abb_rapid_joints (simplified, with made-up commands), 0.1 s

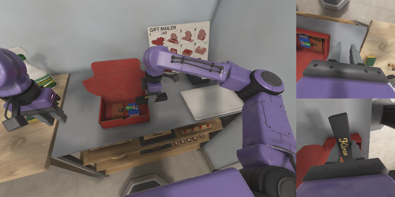R joints 95 41 96 107 -44 -113 15, 463 -100 116, -1 9 -100, -100 2 1, 35. L joints 156 62 47 125 -23 -109 88, 378 240 197, 0 0 -100, 0 100 0, 29. Torso joints 678. Base. Head -12 51. Camera 125 -16 548, 61 -13 -78, -21 -98 0
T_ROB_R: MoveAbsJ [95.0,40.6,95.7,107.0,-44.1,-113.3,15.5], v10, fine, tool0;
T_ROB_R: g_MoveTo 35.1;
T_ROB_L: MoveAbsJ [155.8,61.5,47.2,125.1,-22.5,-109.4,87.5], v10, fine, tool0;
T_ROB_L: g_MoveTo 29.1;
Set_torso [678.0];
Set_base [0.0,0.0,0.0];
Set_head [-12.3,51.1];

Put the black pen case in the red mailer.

T_ROB_R: MoveAbsJ [96.2,24.8,94.3,98.5,-46.7,-110.1,21.8], v800, fine, tool0;
T_ROB_R: g_MoveTo 27.3;
T_ROB_L: MoveAbsJ [155.7,61.7,47.2,125.3,-22.8,-109.3,87.5], v10, fine, tool0;
Set_torso [679.0];
Set_head [-12.1,51.1];
